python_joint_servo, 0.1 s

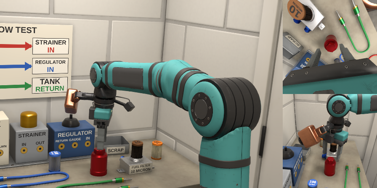R joints 0 3 96 0 80 -58, 696 -1 109, 3 0 -100, -84 54 -3, 62. Camera -510 595 580, 83 -51 -22, -51 -86 7
arm.servo_j([0.001, 0.052, 1.667, -0.002, 1.389, -1.005])
arm.gripper.move(0.062)

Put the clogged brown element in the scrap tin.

arm.servo_j([0.028, 0.014, 1.694, -0.010, 1.326, -0.858])
